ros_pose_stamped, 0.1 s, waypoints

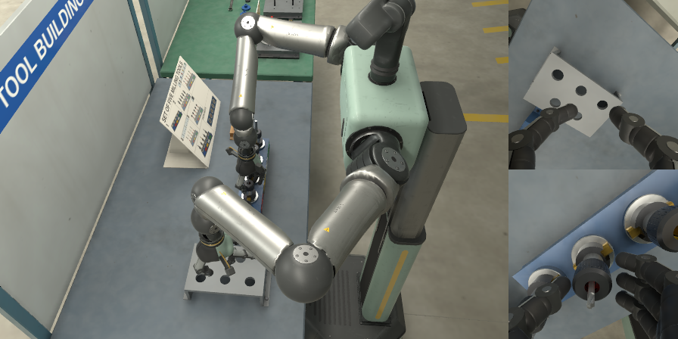R 420 -71 149, 0 2 -100, -53 -85 -1, 46, tips 0 -32 145, 23 31 146, 0 31 147, -23 30 147. L 453 351 315, 1 0 -100, 85 52 1, 32, tips 0 26 145, 23 -103 129, 0 -24 146, -23 -102 129. Base. Camera 259 891 1346, 9 -65 -75, -99 -9 -5
right_pose: {position: {x: 0.4203, y: -0.0709, z: 0.1491}, orientation: {x: -0.961, y: 0.275, z: 0.003, w: 0.007}}
right_gripper: {position: 0.0461}
right_thumb: {thumb_x: 0.0000, thumb_y: -0.0324, thumb_z: 0.1449}
right_index: {index_x: 0.0230, index_y: 0.0309, index_z: 0.1464}
right_middle: {middle_x: 0.0000, middle_y: 0.0314, middle_z: 0.1467}
right_ring: {ring_x: -0.0230, ring_y: 0.0303, ring_z: 0.1466}
left_pose: {position: {x: 0.4526, y: 0.3506, z: 0.3154}, orientation: {x: 0.489, y: 0.872, z: 0.001, w: 0.004}}
left_gripper: {position: 0.0318}
left_thumb: {thumb_x: 0.0000, thumb_y: 0.0259, thumb_z: 0.1450}
left_index: {index_x: 0.0230, index_y: -0.1029, index_z: 0.1287}
left_middle: {middle_x: 0.0000, middle_y: -0.0236, middle_z: 0.1464}
left_ring: {ring_x: -0.0230, ring_y: -0.1022, ring_z: 0.1294}
base: {forward: 0.0000, left: 0.0000, turn_left: 0.000}

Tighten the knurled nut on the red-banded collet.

right_pose: {position: {x: 0.4209, y: -0.0716, z: 0.1490}, orientation: {x: -0.998, y: -0.063, z: 0.000, w: 0.008}}
right_gripper: {position: 0.0466}
right_thumb: {thumb_x: 0.0000, thumb_y: -0.0323, thumb_z: 0.1450}
right_index: {index_x: 0.0230, index_y: 0.0308, index_z: 0.1464}
right_middle: {middle_x: 0.0000, middle_y: 0.0325, middle_z: 0.1464}
right_ring: {ring_x: -0.0230, ring_y: 0.0302, ring_z: 0.1461}
left_pose: {position: {x: 0.4527, y: 0.3509, z: 0.3152}, orientation: {x: 0.489, y: 0.872, z: -0.001, w: 0.006}}
left_gripper: {position: 0.0330}
left_thumb: {thumb_x: 0.0000, thumb_y: 0.0258, thumb_z: 0.1450}
left_index: {index_x: 0.0230, index_y: -0.1033, index_z: 0.1282}
left_middle: {middle_x: 0.0000, middle_y: -0.0237, middle_z: 0.1464}
left_ring: {ring_x: -0.0230, ring_y: -0.1019, ring_z: 0.1296}
base: {forward: -0.0001, left: 0.0002, turn_left: 0.001}
